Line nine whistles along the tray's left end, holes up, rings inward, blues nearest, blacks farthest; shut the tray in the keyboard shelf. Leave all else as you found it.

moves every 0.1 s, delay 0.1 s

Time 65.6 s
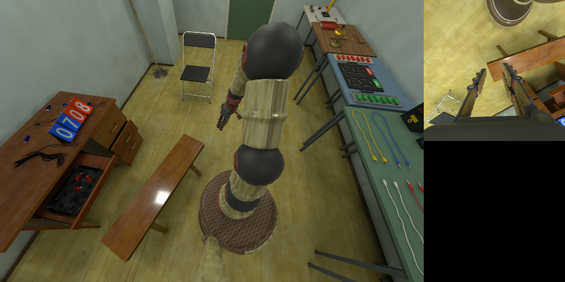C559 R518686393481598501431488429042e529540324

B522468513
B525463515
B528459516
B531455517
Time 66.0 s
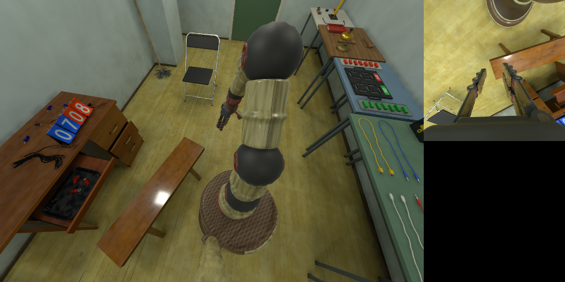C559 R518686393481598501431488429042e529540323

B534452519
B536448520
B538445522
B540443523
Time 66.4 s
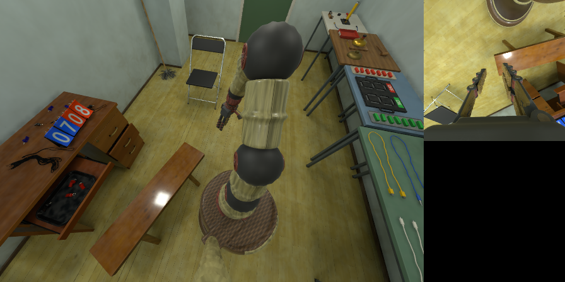C559 R518686393482598501431488429042e530540326

B541440524
B543438524
B544436525
B545436525
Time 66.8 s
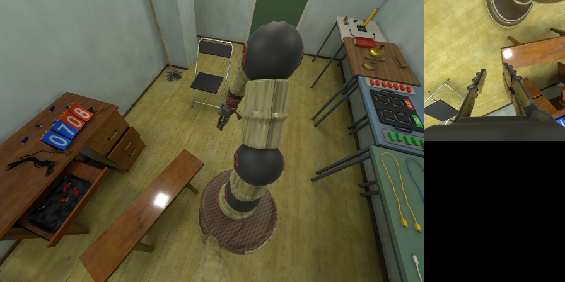C559 R517686393481598501431488429042e530540327

B546435526
B546434526
B546434526
B545435526
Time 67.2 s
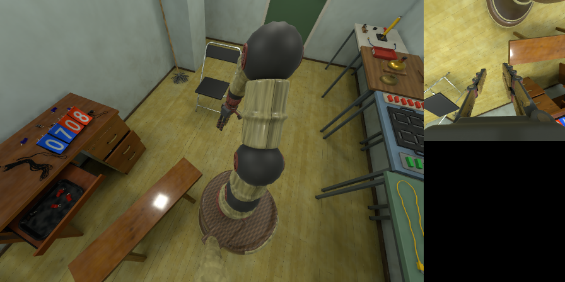C559 R518686393482598501431488429042e530540326

B545436525
B544437525
B543439524
B541441523
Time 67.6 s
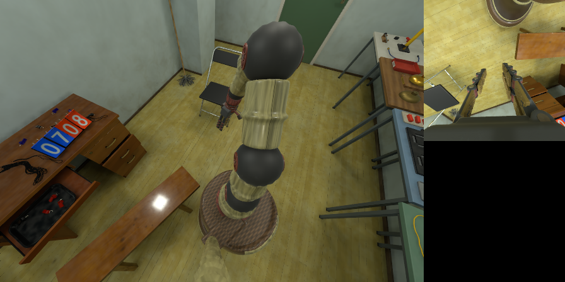C560 R517686392481598501431488429042e529540322

B539443522
B537446522
B535449520
B533453519
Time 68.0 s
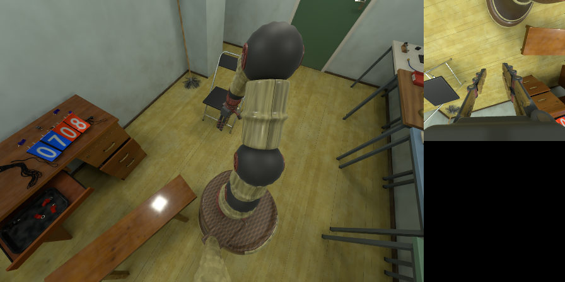C560 R517686392481598501431488429042e530540325

B530456517
B527461516
B524465514
B521470512
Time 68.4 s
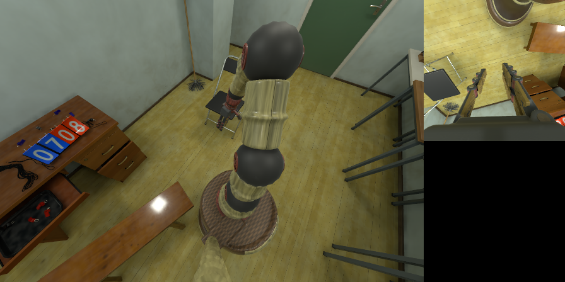C560 R517686392481598501431488429042e529539323

B518474510
B514479508
B511484506
B507489504
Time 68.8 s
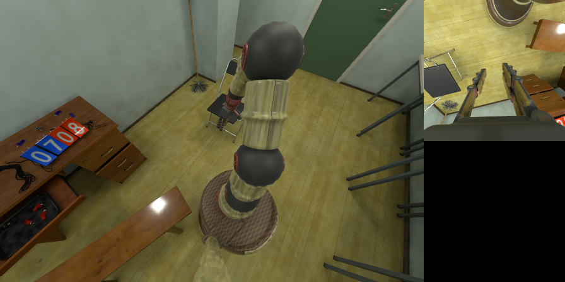C560 R517686392481598501431488429042e529539322

hold
B502498501
B504499502
B507497503
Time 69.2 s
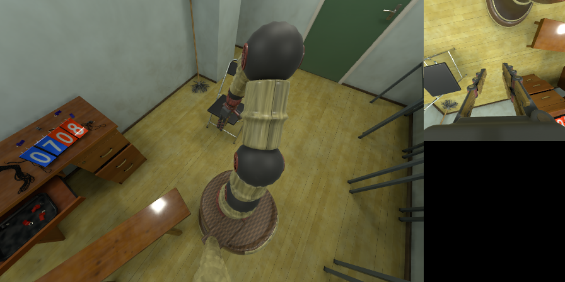C559 R517686392481598501431488429042e529539322

B510496505
B514494506
B518493508
B522491510
